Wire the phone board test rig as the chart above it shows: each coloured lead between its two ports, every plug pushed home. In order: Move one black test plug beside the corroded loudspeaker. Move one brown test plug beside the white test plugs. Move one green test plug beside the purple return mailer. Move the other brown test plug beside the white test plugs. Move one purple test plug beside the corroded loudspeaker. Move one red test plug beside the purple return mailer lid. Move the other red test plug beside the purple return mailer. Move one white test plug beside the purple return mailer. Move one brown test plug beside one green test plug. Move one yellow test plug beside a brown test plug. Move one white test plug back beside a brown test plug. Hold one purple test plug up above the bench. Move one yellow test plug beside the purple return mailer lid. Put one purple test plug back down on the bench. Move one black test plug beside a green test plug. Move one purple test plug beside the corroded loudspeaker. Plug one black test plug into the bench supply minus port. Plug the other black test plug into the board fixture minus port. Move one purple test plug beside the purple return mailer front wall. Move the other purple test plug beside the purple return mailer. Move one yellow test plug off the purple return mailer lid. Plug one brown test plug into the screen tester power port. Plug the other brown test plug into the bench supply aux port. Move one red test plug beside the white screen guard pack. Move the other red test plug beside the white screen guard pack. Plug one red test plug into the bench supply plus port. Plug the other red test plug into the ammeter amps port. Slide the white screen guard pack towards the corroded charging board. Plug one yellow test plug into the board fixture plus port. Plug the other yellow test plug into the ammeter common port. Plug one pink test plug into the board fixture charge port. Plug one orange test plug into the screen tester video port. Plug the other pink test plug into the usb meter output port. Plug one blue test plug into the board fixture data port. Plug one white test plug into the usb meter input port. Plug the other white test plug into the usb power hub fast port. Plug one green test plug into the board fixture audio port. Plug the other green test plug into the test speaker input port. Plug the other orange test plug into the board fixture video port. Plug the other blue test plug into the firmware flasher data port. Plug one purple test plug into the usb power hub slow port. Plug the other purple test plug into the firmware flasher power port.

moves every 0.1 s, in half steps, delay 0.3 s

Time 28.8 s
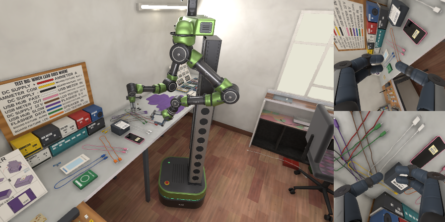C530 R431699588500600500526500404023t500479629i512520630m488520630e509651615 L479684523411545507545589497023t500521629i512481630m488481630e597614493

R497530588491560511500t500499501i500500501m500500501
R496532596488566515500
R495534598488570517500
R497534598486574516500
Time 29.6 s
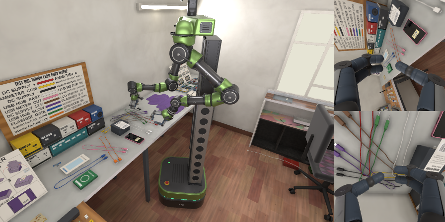C530 R429707612486599493465488407020t500481629i512518631m488518631e514653623 L479684523411545507545589497023t500521629i512481630m488481630e597614492

R501532587484592512500
R499534585485594508500
R497534584485598504500
R493532586486598500500
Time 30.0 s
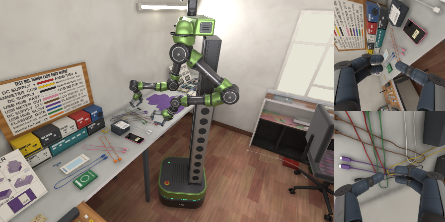C530 R429713627473596493428475435020t500481629i512518631m488518631e517654627 L479683523411545507545589497023t500521629i512481630m488481630e597614492

R489532587486600496500
R487532589487598490500 Le504500513
R489532589486596486500
R492530590484592480500
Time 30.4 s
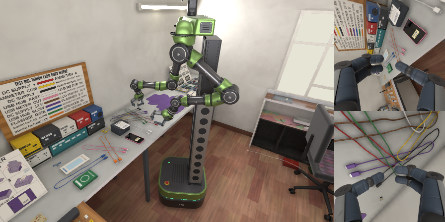C530 R428718640468595501406469484020t500481629i512518631m488518631e515653630 L479683523411545507545589496023t500521629i512481630m488481630e597614492

R499528589485586476500
R510526578485576472500
R522526567485564472500
R520526549489548478500
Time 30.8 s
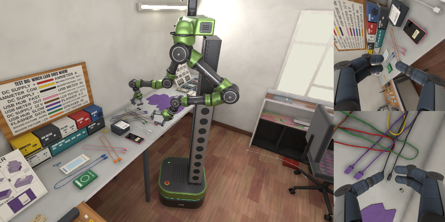C530 R426724655478597508410476537020t500481629i512518631m488518631e505651635 L479683523411545507545589497023t500521629i512481630m488481630e597614493

R514524534492532487500
R508516519497518494500
R503508508
hold
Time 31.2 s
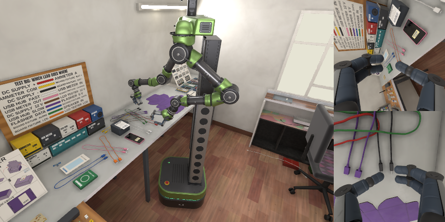C530 R429729667496600506429493570020t500481629i512518631m488518631e494645644 L479684523411545507545589496023t500521629i512481630m488481630e597614492

hold
hold
hold
hold
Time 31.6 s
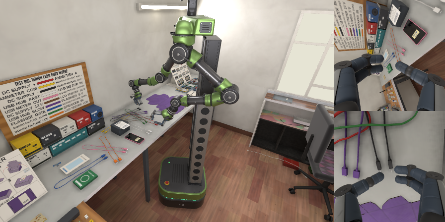C530 R429731669499600504435496576020t500481629i512518631m488518631e492644647 L479683523411545507545589496023t500521629i512481630m488481630e597614492

hold
hold
hold
R502498498
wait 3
R498514502502496502500
R492530503504492502500
R489546505503490504500
R490552503503490504500
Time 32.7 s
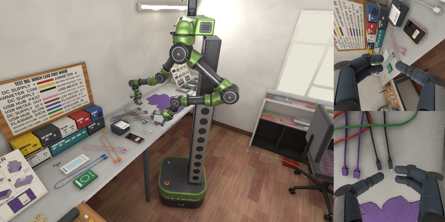C530 R429731669499600504435496576020t500481629i512518631m488518631e492644647 L479683523411545507545589496023t500521629i512481630m488481630e597614492

R494550503
R498542502502496502500
R500532500
R502526500
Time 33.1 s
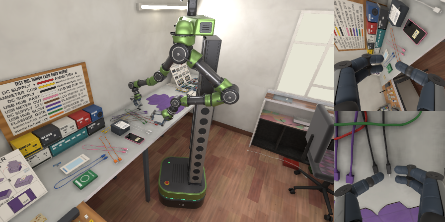C530 R428737670497600506431494572020t500481629i512518631m488518631e488641648 L479683523411545507545589496023t500521629i512481630m488481630e597614492

R502516498 Le504500513
hold
Rt500497503
R502510500
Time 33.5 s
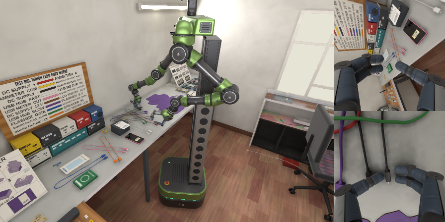C530 R427743670496600506430493571019t500482628i512518631m488518631e482637650 L479683523411545507545589496023t500521629i512481630m488481630e597614492

Rt500496504
hold
Rt500495505
Rt500501503i500495500m500495500
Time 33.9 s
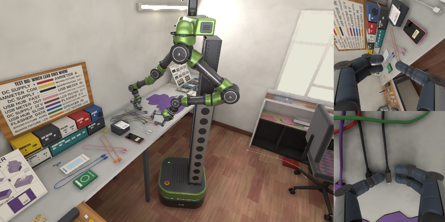C530 R427743670496600506430493571018t500483627i512518631m488518631e481636651 L479683523411545507545589497023t500521629i512481630m488481630e597614493

Rt500502503
Rt500502502i500495499m500495499
R500510502502500500500t500502502i500494499m500494499
Rt500502503i500495500m500495500
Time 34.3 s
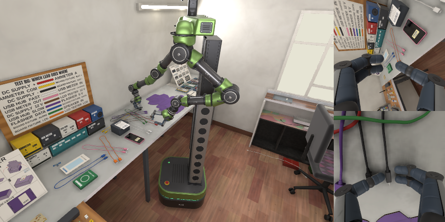C530 R427743670496600506430493571017t500483627i512518631m488518631e481636651 L479683523411545507545589497023t500521629i512481630m488481630e597614493

Rt500499503i500495500m500495500
Rt500498501i500500499m500500499
Rt500501500i500498498m500498498
Rt500505498i500496497m500496497
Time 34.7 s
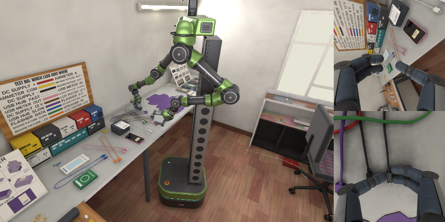C530 R427743669496600506430493571007t500487627i512512631m488511631e481636651 L479683523411545507545589497023t500521629i512481630m488481630e597614492

hold
hold
hold
hold
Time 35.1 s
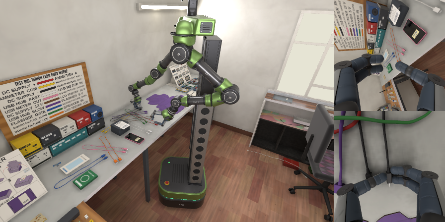C530 R427743670496600506430493571007t500487626i512511630m488511630e481636651 L479683523411545507545589497023t500521629i512481630m488481630e597614492

hold
R502496502
R502486502
R497474508504496502500
R488466515509492509500t500503499
R472468529514484514500t500502500i500496499
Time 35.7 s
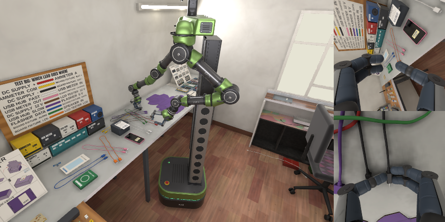C530 R427744670496600507430492571006t500488626i512511630m488511630e481636651 L479683523411545507545589497023t500521629i512481630m488481630e597614492

R458476541518480520500
R458494543520478521500t500503499
R465510536518480520500t500504498i500496498m500497499
R481524522512486514500
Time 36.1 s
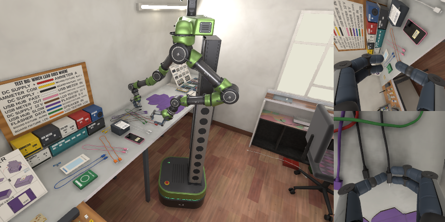C530 R425739672492599510428487568006t500487627i512511630m488511630e486640648 L478683523411545507545589496023t500521629i512481630m488481630e597614492

R491526511507492509500
R498520504
hold
hold
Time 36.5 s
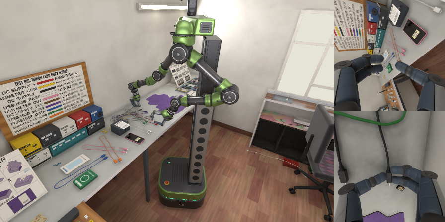C530 R419740678480596518423473558006t500487628i512511631m488511630e486640649 L479683523411545507545589496023t500521629i512481630m488481630e597614492

hold
hold
hold
Rt500502499i500498499m500498499 L501506506501498496500t500499500i500501500m500501500e464510435
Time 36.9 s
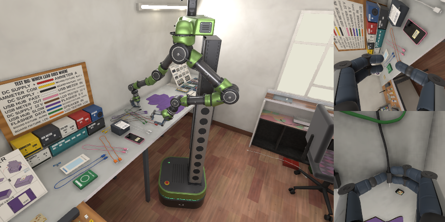C530 R418743679478596519422471556006t500487627i512511631m488511630e484639649 L479683523411545507545589496023t500521629i512481630m488481630e597614492

Rt500500501i500499500m500499500 L498508512501496494500t500496498i500503499m500503499e415518364
Rt500498500i500502500m500502500 L494510517499494494500t500499500i500501500m500501500
R500498498t500497500i500503500m500503500 L492510517499494494500
R500498498t500496500i500504500m500504500 L487514526499490490500
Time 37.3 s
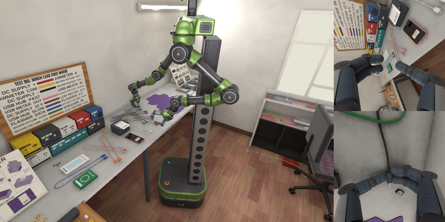C530 R418743679478596519422471556006t500487627i512511631m488511631e484639649 L479684523411546507546589497023t500521629i512481630m488481630e596614490

R502496500t500494501i500506500m500506500 L481528552499482480500
R504492502t500494502 L473542585500474468500
R504478502t500494502 L466556611501466458500
R504458499498502500500t500495502 L458564626504462450500
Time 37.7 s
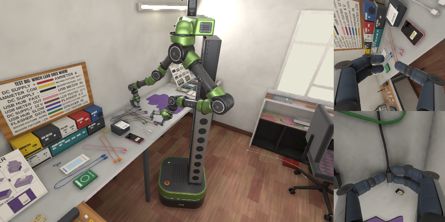C530 R418742678478596519422471556011t500485627i512514631m488513631e484639649 L477686526413550504550587498020t500519629i512482630m488482630e578619468

R513432490498508498500t500500501 L455568631507460448500
R532420472495520495500t500502500 L453568633509460447500
R562426441489540491500 L453570631513460447500
R590444413482558486500 L451570629517460448500
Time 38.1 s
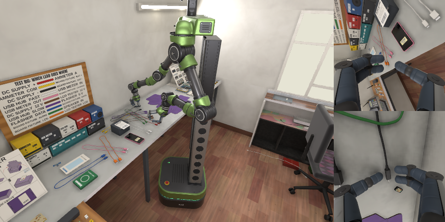C530 R418739679478596519422471556023t500478629i512518631m488518631e487641648 L472695541425566491565575509020t500519629i512482630m488482630e557639477

R609466393476570483500 L451570627519460450500
R615478390474572485500 L451570627523460450500
R610486395474570487500 L451572627524460453500
R599490408475562491500 L452570623528462455500
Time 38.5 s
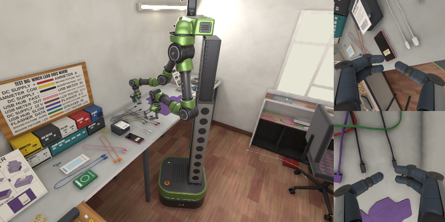C530 R426728672485597517433478571021t500480630i512518631m488518631e499648642 L465707562451585481580553529021t500519629i512482630m488482630e537653504

R578494425479550493500 L455568613527464459500
R555496447484536496500 L463564596527468465500
R532496468 L473556569521476477500
L484546542514484486500
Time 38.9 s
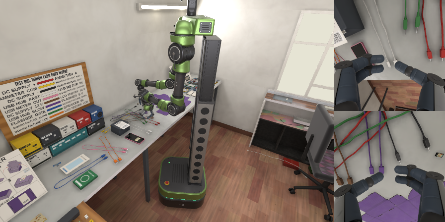C530 R443725655497600507464493593021t500480630i512518631m488518631e517653635 L458719583479597484581526552021t500519629i512482630m488482630e518655524

L493530519
hold
hold
hold
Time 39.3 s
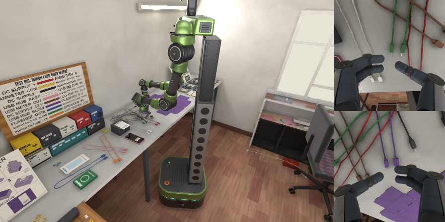C530 R450725648500600500479500598021t500480630i512518631m488518631e525655631 L453729596498600494575506566021t500519629i512482630m488482630e505652534

hold
hold
hold
L498514502
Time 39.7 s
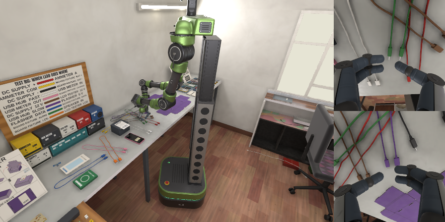C530 R450725648500600500479500598021t500480630i512518631m488518631e525655631 L452731598499600495574504567021t500519629i512482630m488482630e504651535

L493530505502498500500
L491546507
L491552507500496500500
L496548503
L498540502
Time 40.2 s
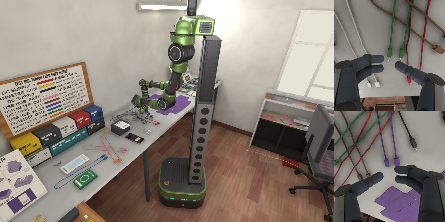C530 R450725648500600500479500598021t500480630i512518631m488518631e525655631 L452733598498600496574504567021t500519629i512482630m488482630e503651535

L502534500
L502526498
L502518498
hold
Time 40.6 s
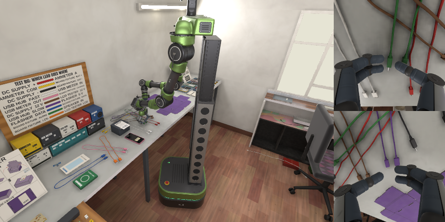C530 R450725648500600500479500598021t500480630i512518631m488518631e525655631 L450741599499600495573504569020t500519629i512482630m488482630e499649539

Lt500502503
Lt500503504
Lt500504504
Lt500505505
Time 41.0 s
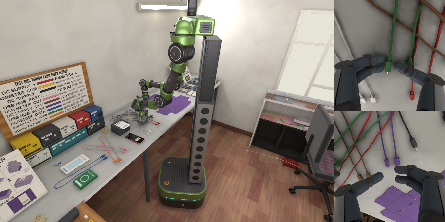C530 R451725648500600500479500598021t500480630i512518631m488518631e525655631 L450743599499600496573504569018t500517627i512482630m488482630e498649540

hold
Lt500499503i500504500m500504500
Lt500498502
Lt500497502i500505500m500505500
Li500505500m500505500
Lt500498502i500504500m500505500
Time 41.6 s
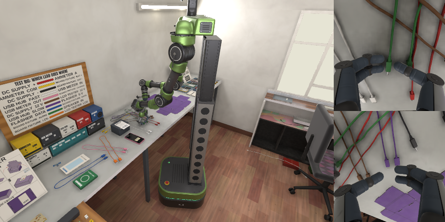C530 R450725648500600500479500598021t500480630i512518631m488518631e525655631 L451743599499600496573503568018t500517628i512482630m488482630e498649540

Lt500498502i500504500m500505500
Lt500503502i500502500m500499500
Lt500500501i500501499m500501499
Lt500497499i500503498m500503498
